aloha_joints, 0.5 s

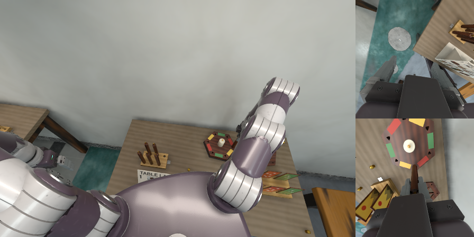R joints 45 69 1 97 2 12 -109, 350 -475 181, 1 0 -100, 88 -47 1, 21. L joints 46 12 23 114 0 31 -46, 280 419 406, -1 -1 -100, 0 -100 1, 94. Torso joints 957. Base. Camera 12 -15 1021, 55 -12 -83, -21 -98 0
[0.811, 0.209, 0.404, 1.996, -0.003, 0.541, -0.808, 1.00, 0.784, 1.199, 0.015, 1.698, 0.036, 0.216, -1.897, 0.22, 0.957, 0.000, 0.000, 0.000]

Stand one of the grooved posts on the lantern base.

[0.810, 0.209, 0.404, 1.996, -0.004, 0.541, -0.807, 1.00, 0.785, 1.226, 0.020, 1.674, 0.042, 0.208, -1.903, 0.00, 0.957, 0.000, 0.000, 0.000]
